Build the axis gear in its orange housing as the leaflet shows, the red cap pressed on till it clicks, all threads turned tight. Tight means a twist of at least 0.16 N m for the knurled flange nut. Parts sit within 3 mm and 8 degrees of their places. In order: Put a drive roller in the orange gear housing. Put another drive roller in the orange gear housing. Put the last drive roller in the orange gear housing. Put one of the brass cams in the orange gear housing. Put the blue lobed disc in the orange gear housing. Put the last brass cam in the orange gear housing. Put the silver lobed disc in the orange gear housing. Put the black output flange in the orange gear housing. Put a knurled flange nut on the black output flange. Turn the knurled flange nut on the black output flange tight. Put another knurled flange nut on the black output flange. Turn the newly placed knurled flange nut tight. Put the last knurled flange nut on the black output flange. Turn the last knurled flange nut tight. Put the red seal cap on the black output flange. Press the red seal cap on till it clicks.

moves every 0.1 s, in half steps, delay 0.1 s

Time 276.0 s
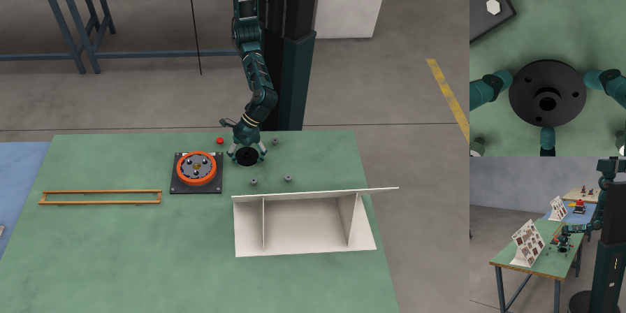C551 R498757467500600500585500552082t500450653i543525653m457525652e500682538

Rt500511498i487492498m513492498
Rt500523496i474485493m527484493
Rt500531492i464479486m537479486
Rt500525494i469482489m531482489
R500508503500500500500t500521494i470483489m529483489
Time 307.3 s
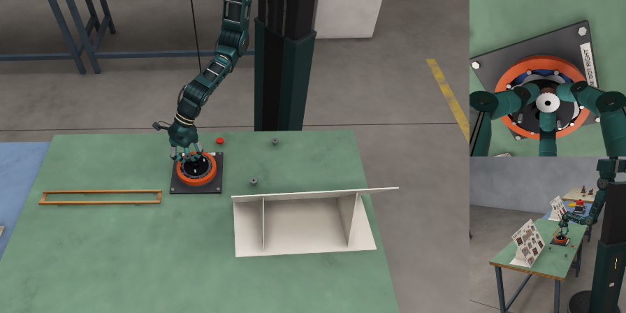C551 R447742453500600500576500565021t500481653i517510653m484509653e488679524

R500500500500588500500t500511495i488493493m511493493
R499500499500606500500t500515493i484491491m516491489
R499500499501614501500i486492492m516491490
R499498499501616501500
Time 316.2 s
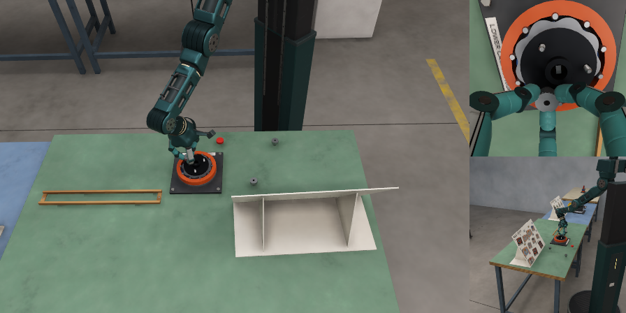C551 R447742453499600501434500425018t500482653i515509651m485508652e465652490

R500498500499616499500i487492493m516489491
R500498500499614499500t500514493i487492493m516489491
R501498501497614500500i487492493m515489491
R501498501499614501500i487492493m515489491
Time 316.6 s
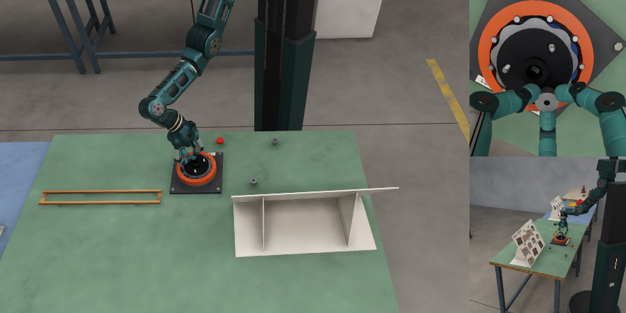C551 R447742453500600501400500502018t500482653i515509651m485508652e467664504

R500498500500616500500i487491492m515489490
R500500500500616500500i486491492m515489491
R500498500499614501500i486491492m515489491
R501498501499612501500i486491492m515489490
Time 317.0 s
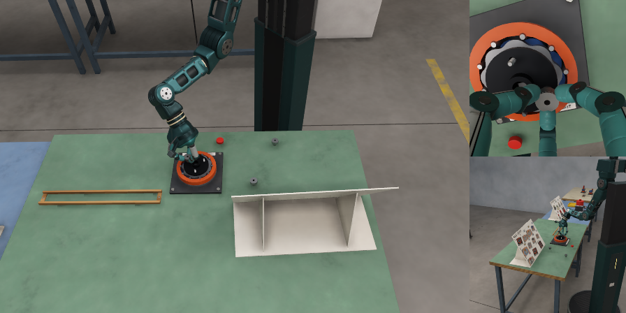C551 R447742454501600501437500578018t500482652i515509652m485508652e476674518

R501498499499610501500i487491493m515489491
R501498499499592501500m515489491
R501498499500570503500i487491492m515489491
R500498497500540503500i486491492m515489491
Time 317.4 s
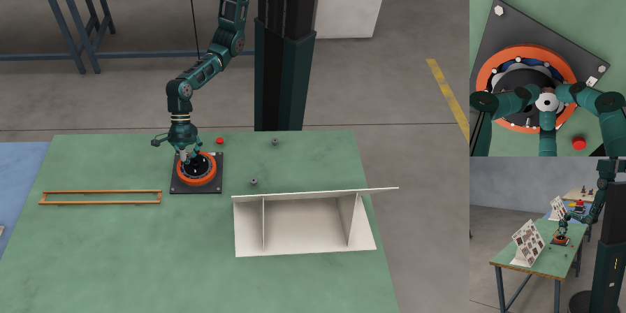C551 R447742454501600500510500599018t500482652i515509652m485508652e485679526

Ri487491492m515489491
R500496497500502500500i487491492m515489491
Ri487491492m515489491
Ri486491492m515489491
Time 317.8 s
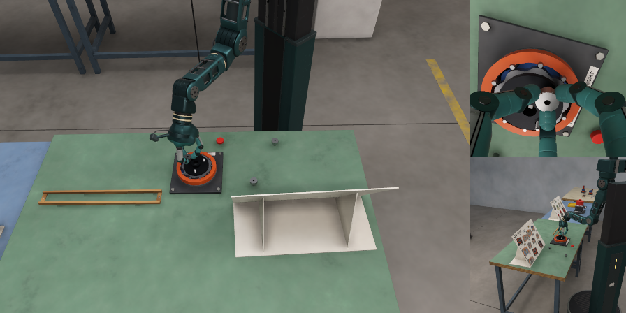C551 R447742454500600500528500596018t500482652i515509652m485508652e487679527

Rt500511495i489493494m512491493
R499498499500492500500t500504498i496497498m505496498
R499498499500482500500t500499500i501500500m499500500
R500498500501458501500t500499500
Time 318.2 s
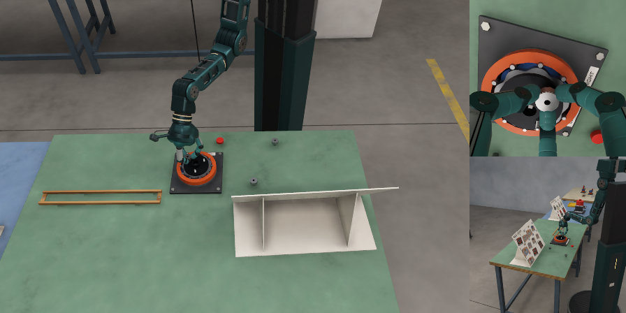C551 R447742454501600500527500596019t500482652i516509652m485509653e486679527

R500498500501432501500t500498500i501501500m499501500
R500500500501408499500t500498500i501501500m498501500
R500502500501394499500t500496500i504502500m495503500
R500500500500388500500
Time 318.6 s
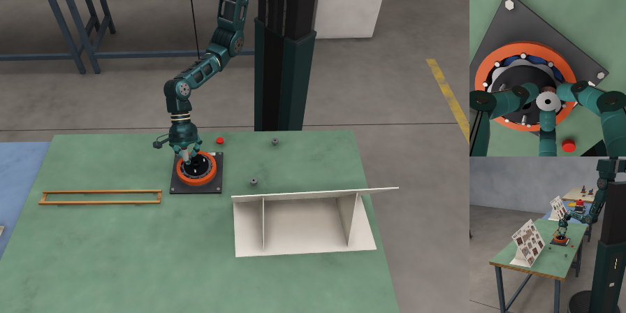C551 R447742453500600501480499598023t500479653i517510652m483510653e482678524

R500500500500386500500m497502499
R500500500501384499500
R500500500503384497500
R500500500503386497500
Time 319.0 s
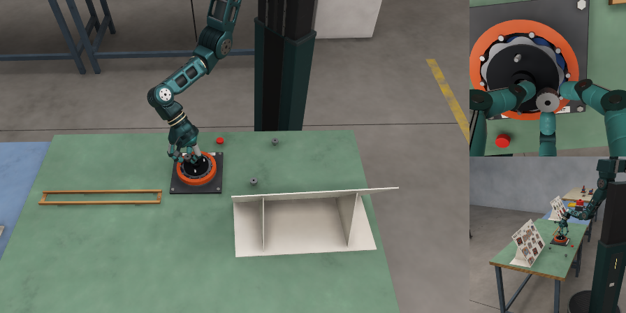C551 R447742453499600499413499550031t500476653i521512652m479512652e473672513

R501500501501386499500
R501500501501386499500
R501500501503386500500
R500498500501386501500
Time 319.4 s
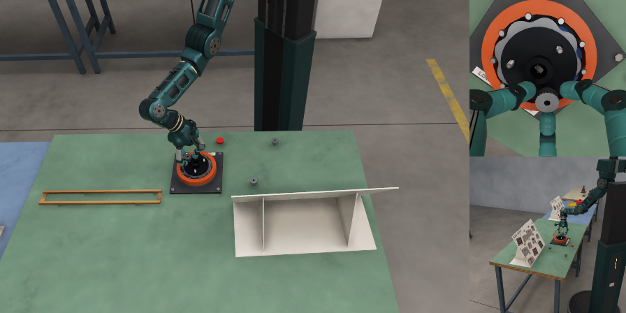C551 R447742453500600499403500477031t500476653i521512652m479512652e466660498

R501498501501386501500
R503498500501386501500
R501498499500386500500
R501500501500384500500
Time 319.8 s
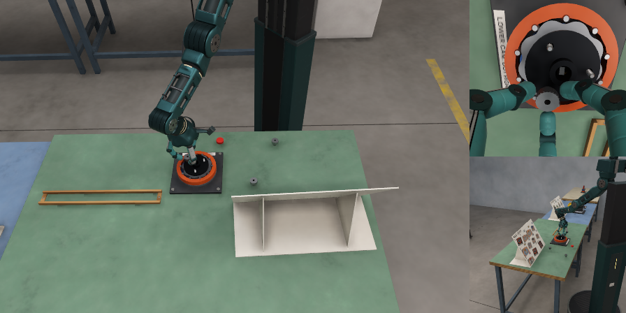C551 R447742453500600499463499407031t500476653i521512652m479512652e468653489

R501500501501384501500
R501502501500386503500
R501502499499386501500
R500500500499386501500
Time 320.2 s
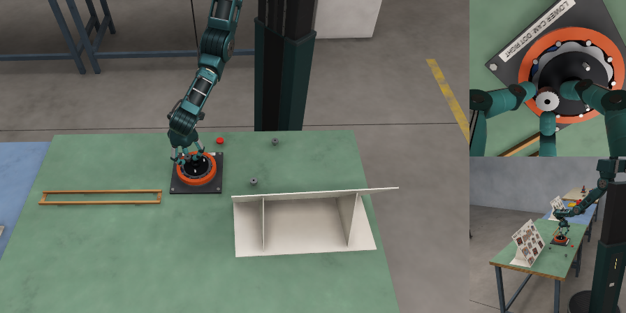C551 R447742453501600500547500412031t500476653i521512652m479512652e478663496

R500500500499386501500
R501500501499386501500
R501500501499388501500
R500500500499406501500
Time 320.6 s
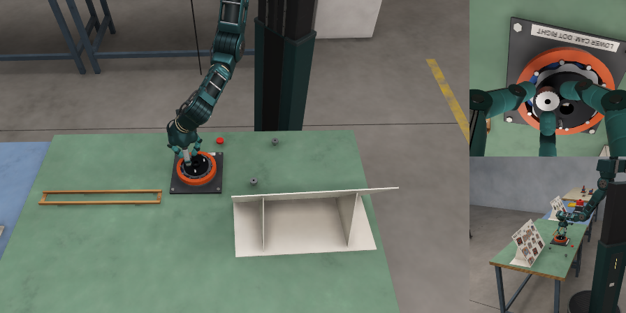C551 R447742453501600501597499477031t500476653i521512652m479512652e486674510

R500500500499428501500
R500502500497460500500
R500502500497486500500
hold
